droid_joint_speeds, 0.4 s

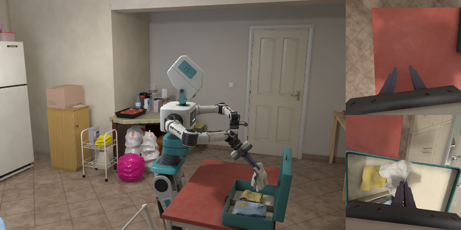R joints 88 59 -96 113 44 -65 -18, 597 -285 204, 70 -7 -71, 71 -7 70, 3. L joints 89 38 -89 110 85 -89 74, 442 139 171, 8 0 -100, 5 -100 0, 40. Torso joints 385. Base. Camera 553 -2091 895, -25 95 -21, 97 26 0

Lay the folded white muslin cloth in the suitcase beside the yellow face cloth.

[-0.22, 0.08, -0.05, -0.02, -0.58, 0.26, 0.27, 0.96, 0.00, 0.00, 0.00, 0.00, 0.00, 0.00, 0.00, 0.69, 0.000, 0.000, 0.000, 0.000]
